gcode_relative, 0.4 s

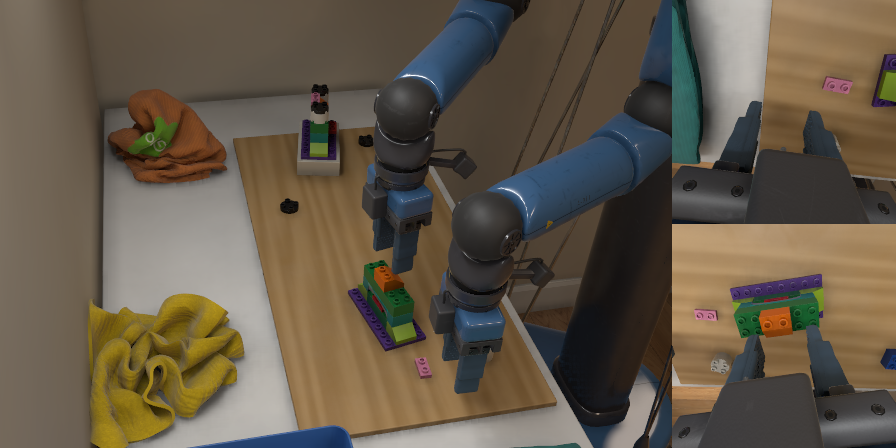R 407 175 123, 0 0 -100, 22 -97 0, 44. L 366 353 76, 0 0 -100, -4 -100 0, 44. Base. Camera 693 989 825, -19 -77 -61, -98 22 4

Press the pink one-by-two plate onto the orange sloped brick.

T1 G91 G1 X-39.8 Y-79.9 Z16.1 A-0.3 B-0.1 C16.3 S43.6
T2 G91 G1 X21.9 Y-51.3 Z-12.4
